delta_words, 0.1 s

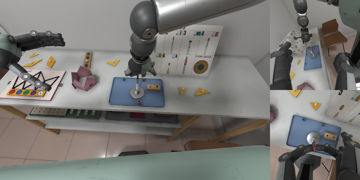R 16 428 385, -3 94 33, 96 -6 27, 3, tips 0 -13 128, 23 79 145, 0 8 130, -23 79 145. L -246 242 263, 93 36 3, -13 40 -91, 126, tips 0 76 145, 23 -74 147, 0 -74 147, -23 -74 147. Camera 604, 0 83 56, 100 0 0

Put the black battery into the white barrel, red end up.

R down 5 close 3t500504498i500500500m500494497r500500500 L right 0
